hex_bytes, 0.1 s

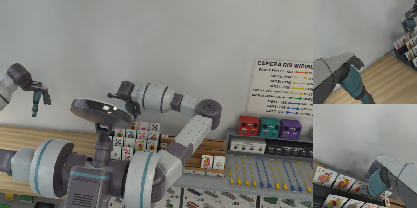R -97 947 1727, 6 100 -6, 35 4 94, 2, tips 21 42 153, 24 75 155, 9 54 93. L -563 812 1586, 0 100 0, -20 0 -98, 119, tips 21 14 152, 30 -130 154, 6 -130 154. Camera 1117, 2 44 90, 100 -4 0

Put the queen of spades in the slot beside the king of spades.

7FE800800800800800FE08008008008027D9800800800800801800800800800800000800800800800800800800800800
